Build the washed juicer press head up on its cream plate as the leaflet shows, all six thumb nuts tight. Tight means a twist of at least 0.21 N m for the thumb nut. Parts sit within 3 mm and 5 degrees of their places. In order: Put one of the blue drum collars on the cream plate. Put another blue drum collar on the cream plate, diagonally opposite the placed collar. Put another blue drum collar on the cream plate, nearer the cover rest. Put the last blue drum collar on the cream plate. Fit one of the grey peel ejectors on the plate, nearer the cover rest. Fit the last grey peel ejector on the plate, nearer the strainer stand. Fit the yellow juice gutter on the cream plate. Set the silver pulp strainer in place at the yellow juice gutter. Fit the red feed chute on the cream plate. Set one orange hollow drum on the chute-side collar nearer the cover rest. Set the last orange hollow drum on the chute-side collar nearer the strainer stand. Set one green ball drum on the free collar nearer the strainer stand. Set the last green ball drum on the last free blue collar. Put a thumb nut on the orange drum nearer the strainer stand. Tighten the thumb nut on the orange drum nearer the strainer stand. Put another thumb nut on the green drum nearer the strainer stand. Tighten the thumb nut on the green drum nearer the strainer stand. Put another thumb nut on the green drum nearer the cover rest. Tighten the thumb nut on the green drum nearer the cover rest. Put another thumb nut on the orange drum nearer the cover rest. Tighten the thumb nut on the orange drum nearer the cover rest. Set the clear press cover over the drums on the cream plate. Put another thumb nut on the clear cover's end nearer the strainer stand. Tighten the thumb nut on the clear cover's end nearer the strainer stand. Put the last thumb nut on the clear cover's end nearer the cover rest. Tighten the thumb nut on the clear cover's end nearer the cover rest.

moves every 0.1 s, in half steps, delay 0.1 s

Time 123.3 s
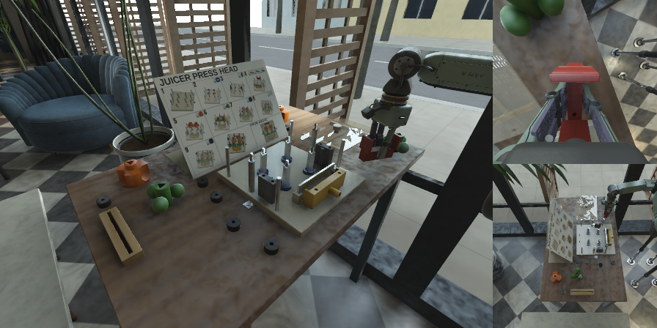C533 R601593406500600500523500403023e669538346

R458418504498494501500
R436422505497490499500
R417430507499488498500
R408444507500486500500
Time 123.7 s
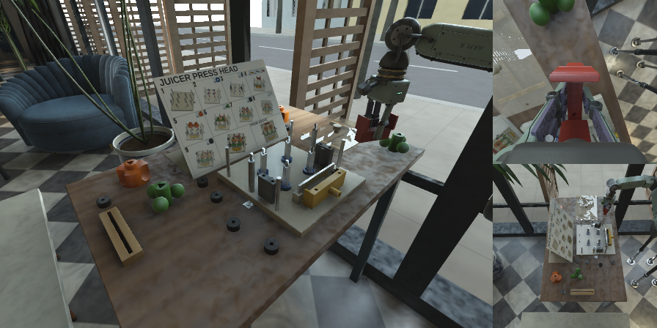C533 R592576407500600500528500404023e662529352

R402456507501484502500
R398464507501484502500
R398474507500486500500
R394480509500484500500
